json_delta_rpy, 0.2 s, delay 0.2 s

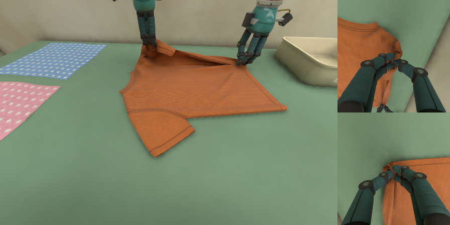R 609 -258 34, 1 0 -100, -100 -8 -1, 0, tips 0 -9 146, 12 5 147, -12 5 147. L 612 60 99, 30 2 -95, 95 6 30, 0, tips 0 7 147, 12 -5 147, -12 -5 148. Base. Head 0 49. Camera 186 0 235, 66 0 -75, 0 -100 0

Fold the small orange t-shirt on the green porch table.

{"right": {"position": {"x": 0.1, "y": 0.0, "z": -0.7}}, "left": {"position": {"x": -12.2, "y": -0.7, "z": -5.0}, "rotation": {"roll": 0.0, "pitch": 2.1, "yaw": 0.0}}}
